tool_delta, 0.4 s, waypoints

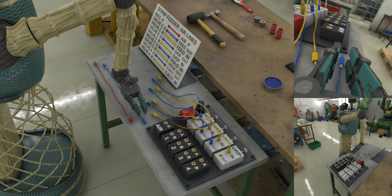R -22 1261 1256, 46 28 -84, -88 1 -48, 22. Base. Camera 2052, 0 69 73, 100 0 0

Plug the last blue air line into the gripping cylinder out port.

R491505524500500500500 B500500500
